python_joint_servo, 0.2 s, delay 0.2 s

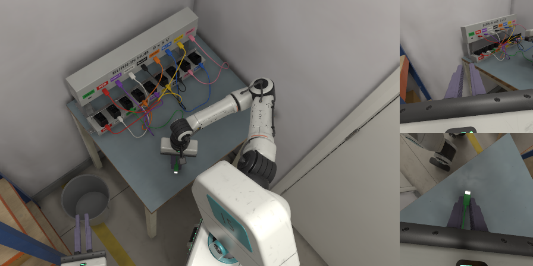R joints 26 76 -49 128 -106 77 -60, 297 -288 816, -4 15 -99, 95 31 0, 16. L joints 42 57 -69 113 145 -5 91, 497 43 965, 51 -85 -16, -86 -51 -3, 16. Torso joints 375. Base. Camera 185 185 2254, 5 -40 -91, -93 -35 10
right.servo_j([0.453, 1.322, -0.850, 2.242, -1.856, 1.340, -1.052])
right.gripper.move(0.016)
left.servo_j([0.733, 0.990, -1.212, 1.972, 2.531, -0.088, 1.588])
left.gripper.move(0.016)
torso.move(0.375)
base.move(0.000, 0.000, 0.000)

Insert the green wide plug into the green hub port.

right.servo_j([0.543, 1.250, -0.778, 2.132, -1.815, 1.425, -0.717])
right.gripper.move(0.000)
